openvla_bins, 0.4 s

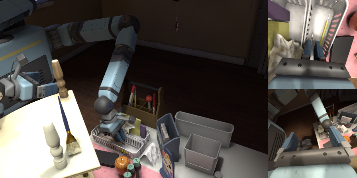R -302 -21 837, 61 -18 77, 77 38 -52, 94. L -61 211 1068, 34 83 44, -52 56 -65, 12. Camera 807, -7 -83 -55

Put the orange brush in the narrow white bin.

128 128 128 128 128 128 255 130 144 139 132 126 131 33
